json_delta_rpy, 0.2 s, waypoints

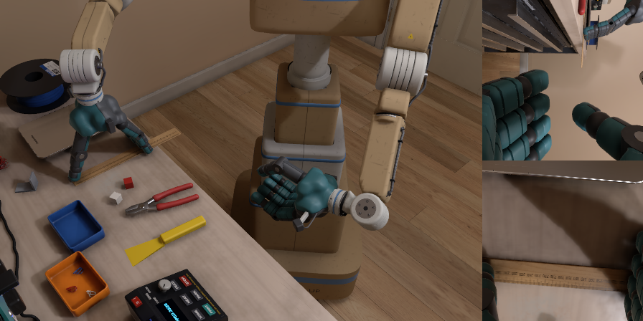R 331 -516 805, 1 0 -100, -75 66 0, 156, tips 0 -97 180, 43 93 184, 14 93 184, -14 93 184, -43 93 184. L 361 -100 779, -47 -86 -19, -9 -17 98, 25, tips 0 25 179, 43 -26 183, 14 -26 183, -14 -26 183, -43 -26 183. Camera 1143 -78 1613, -71 -8 -70, -10 100 -1

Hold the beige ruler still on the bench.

{"right": {"position": {"x": -10.1, "y": 30.9, "z": -3.9}, "rotation": {"roll": 0.1, "pitch": 0.1, "yaw": -5.1}, "thumb": {"thumb_x": 0.0, "thumb_y": 0.9, "thumb_z": 0.2}, "index": {"index_x": 0.0, "index_y": -0.5, "index_z": 0.1}, "middle": {"middle_x": 0.0, "middle_y": -0.5, "middle_z": 0.1}, "ring": {"ring_x": 0.0, "ring_y": -0.5, "ring_z": 0.1}, "little": {"little_x": 0.0, "little_y": -0.5, "little_z": 0.1}}, "left": {"position": {"x": 0.5, "y": -6.9, "z": -0.3}, "rotation": {"roll": 0.1, "pitch": 0.1, "yaw": 0.5}, "grip": 0.18, "thumb": {"thumb_x": 0.0, "thumb_y": 3.3, "thumb_z": 0.9}, "index": {"index_x": 0.0, "index_y": 0.8, "index_z": 0.3}, "middle": {"middle_x": 0.0, "middle_y": 0.8, "middle_z": 0.3}, "ring": {"ring_x": 0.0, "ring_y": 0.8, "ring_z": 0.3}, "little": {"little_x": 0.0, "little_y": 0.8, "little_z": 0.3}}}
